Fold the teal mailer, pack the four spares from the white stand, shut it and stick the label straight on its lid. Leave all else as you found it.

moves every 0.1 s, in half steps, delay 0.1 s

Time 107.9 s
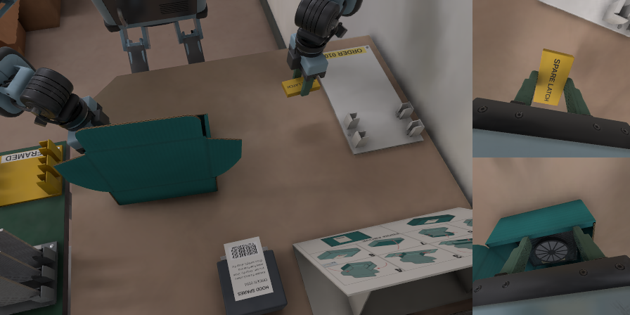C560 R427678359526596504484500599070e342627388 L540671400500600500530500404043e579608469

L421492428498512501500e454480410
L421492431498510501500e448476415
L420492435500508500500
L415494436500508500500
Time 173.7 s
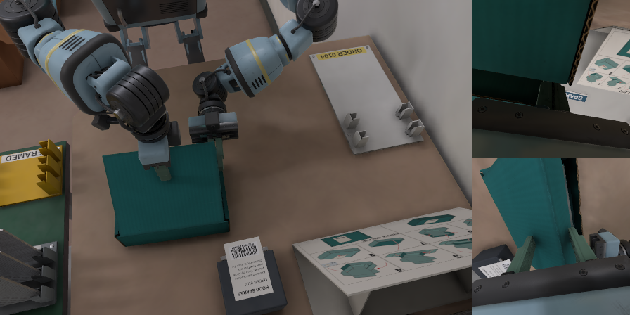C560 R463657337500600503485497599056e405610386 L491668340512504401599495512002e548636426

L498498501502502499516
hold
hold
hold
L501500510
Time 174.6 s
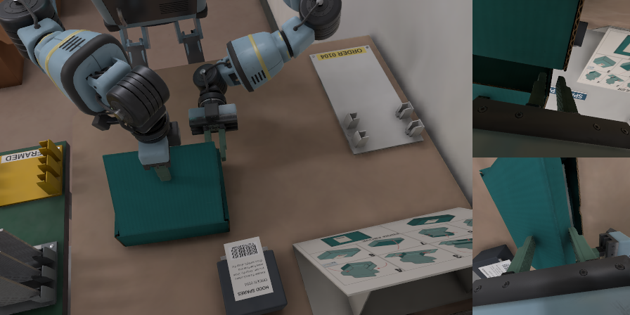C560 R463657337500600502485498599056e405610385 L490667347511505401599494511018e550635428

L551488543e552486542
R500508500494500500500 L568482520503500495500e556470547
R498518507485500497500 L559484491512502487500e543456534
R498526513476500497500 L540484470520504477500e523448517
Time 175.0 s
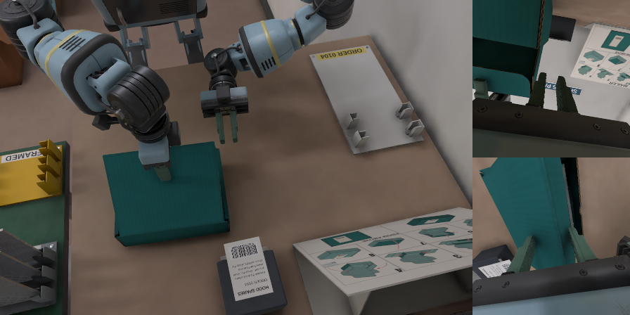C560 R463658337500600501485499599056e404610385 L498665357511506401599493511018e559632435

R497532515472500495500 L535484461525504473500e514444509
R497534515470500496500 L537484460525504473500e508442506
R498536513470500496500 L535488461525504473500e503446503
R498534510472500495500 L531488462522506473500e497446500
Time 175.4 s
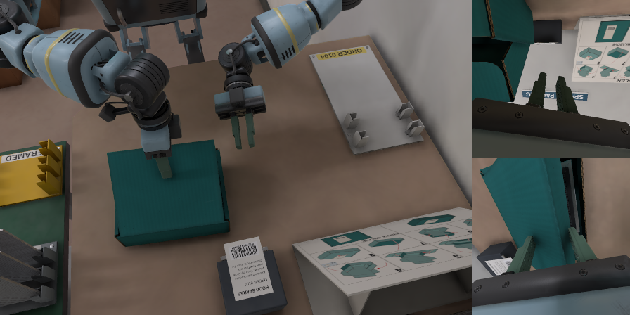C560 R463664341502598481485519597056e391612382 L507661350510520403596474505018e563621438

R498536510471500494500 L525492462519510470500
R499532508475500495500 L519496467516510473500
R498518504487500498500 L510498484508506485500
hold
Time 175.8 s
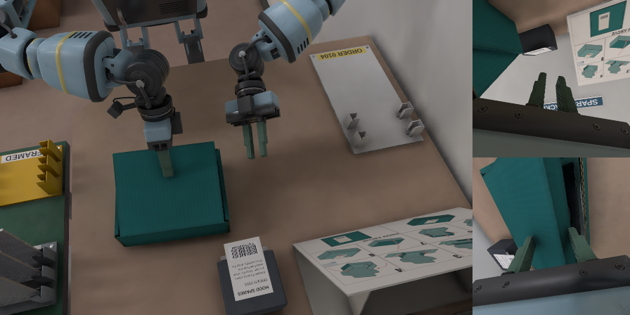C560 R462671343506592460486540591056e384614380 L513659342510532406589455494018e562611438

R499502498500500500500 L500502500
hold
hold
R499508514517500504519e504498502 L504502486505506488512
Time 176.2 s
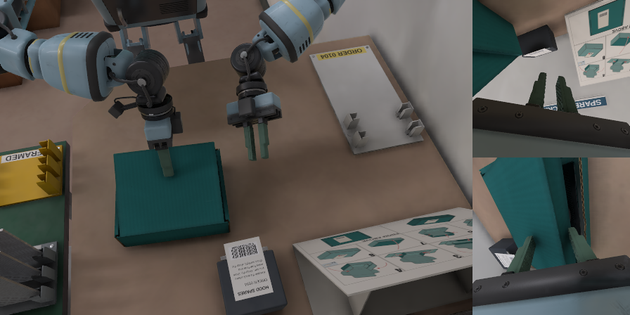C560 R462671343507591459486542590056e383614380 L513659342510532406588453493018e562610438

R495514528534500505500e511502501 L506504471509514474500
R497516524539500506500 L504504465508518469500
R499518517539500506500 L502510469509520471500e489492491
R501520513539500506500 L498510470506520471500e493502492
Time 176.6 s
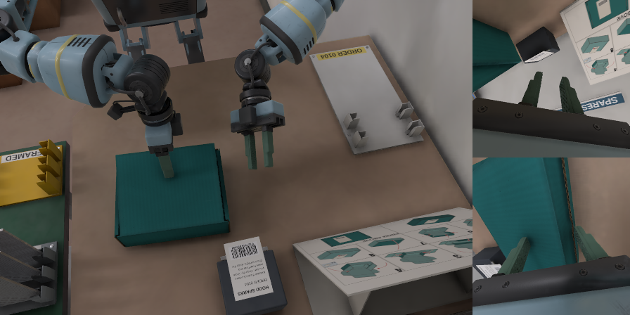C560 R461674347503598480485521597075e386615381 L514660336506536407577439482030e560606436

R499522508539500506500 L495512473505522472500
R500526506532500504500 L492512472505522472500e485498486
R500528503521500503500 L492512472504522470500e490506488
R501520502510500502500 L491516474504524470500
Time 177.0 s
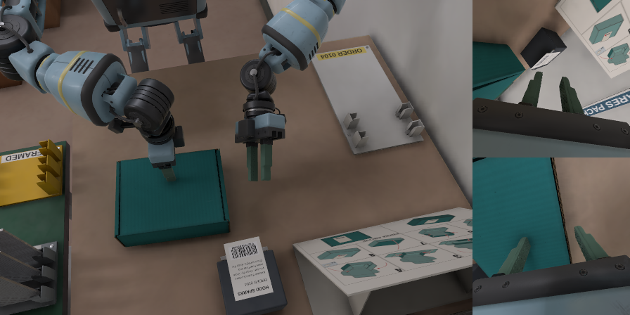C560 R461678349500600504485496599075e392620381 L513663330500539408558425468030e557606433

L491514474503524473500e483502483
R501510502503498500500 L489518475503524473500e483504483
L491518474503522473500e483504483
L489518472503522473500e479502481
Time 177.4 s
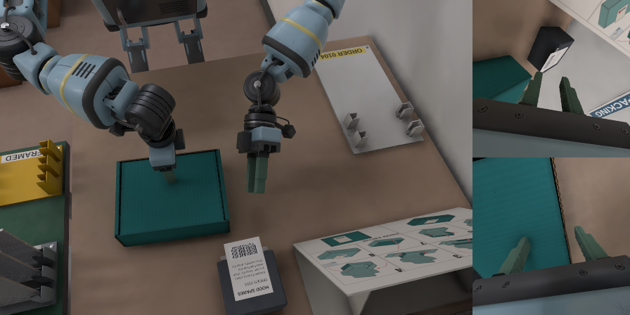C560 R461678349499600506485494599075e394621382 L510666324492542410534416458030e554607430

L491518474503524473500e477502480
L491518474502524472500e472494480
L492516472502524472500
L492518472503522473500
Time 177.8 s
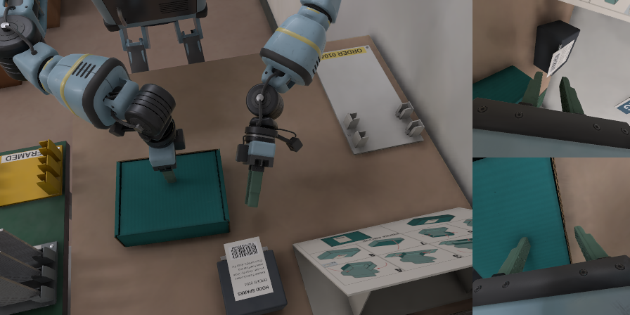C560 R461679349499600505485494599075e394620382 L508670318486546413508413452030e549607426

L492516475505520475500
L495510485501514483500
L500502494
hold
